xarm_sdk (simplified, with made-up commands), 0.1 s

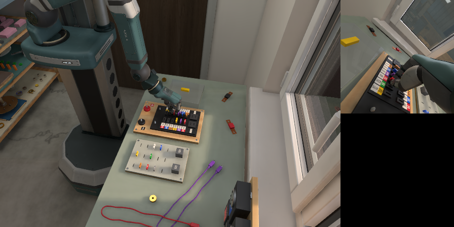R 106 512 752, 1 10 -99, 12 99 10, 0, tips 16 39 123, 17 54 125, 7 46 62. Base. Camera 830 660 1533, -66 -15 -73, -22 98 -1
arm.set_servo_cartesian([106.1, 511.5, 751.6, 174.1, -0.1, 173.0])
arm.set_gripper_position(0)
arm.move_thumb(15.5, 39.3, 123.4)
arm.move_index(16.6, 54.2, 125.5)
arm.move_middle(6.7, 45.6, 62.0)
base.move(0.0, 0.0, 0.0)

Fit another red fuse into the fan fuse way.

arm.set_servo_cartesian([105.5, 512.5, 753.4, 174.3, -0.1, 173.0])
arm.set_gripper_position(5)
arm.move_thumb(15.5, 42.2, 122.4)
arm.move_index(16.6, 49.2, 123.5)
arm.move_middle(6.7, 44.6, 63.0)
base.move(-0.1, 0.0, 0.0)
